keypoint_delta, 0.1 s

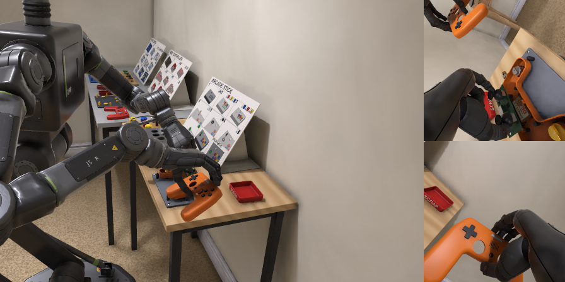R 6 447 750, 44 90 3, 82 -42 39, 52, tips 15 14 124, 21 81 125, 4 81 125, -13 82 122, -28 77 109. L -45 518 1008, 42 89 17, -37 0 93, 41, tips 15 -8 124, 15 -85 125, 6 -45 63, -10 -43 56, -22 -42 51. Base. Camera 612, 3 39 92, 100 -7 0

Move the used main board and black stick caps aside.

R500500500512493506488506494t501534491i499480497m500490498r500495499l500500500 L540492500506499487495499515t501489500i501511500m500500500r500500500l500500500 B500500500
